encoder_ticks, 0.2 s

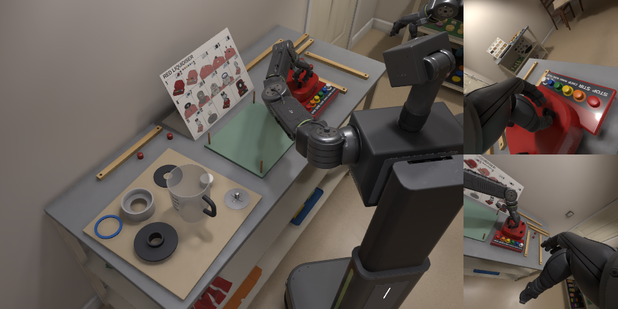R joints 146 52 -110 114 107 -72 41, 449 -155 1286, 0 0 -100, 94 35 0, 81, tips 13 -10 103, 18 89 104, 3 90 105, -11 90 102, -24 88 86. L joints 75 17 -65 42 93 -67 -51, 676 99 976, 0 0 -100, -39 92 0, 25, tips 13 -21 104, 20 -58 105, 6 -59 105, -9 -34 55, -18 -33 50. Torso joints 763. Base. Camera -658 556 2051, 67 -8 -74, -13 -99 -1
3708,2635,800,3343,3262,1233,2518,81,13,-10,103,18,89,104,3,90,105,-11,90,102,-24,88,86,2899,2239,1310,2523,3102,1289,1468,25,13,-21,104,20,-58,105,6,-59,105,-9,-34,55,-18,-33,50,763,0,0,2048

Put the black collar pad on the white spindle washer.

3708,2635,800,3343,3262,1233,2518,81,13,-10,103,18,89,104,3,90,105,-11,90,102,-24,88,86,2919,2246,1315,2539,3101,1266,1489,26,13,-20,104,20,-59,105,6,-58,105,-9,-34,55,-18,-33,50,763,0,0,2048
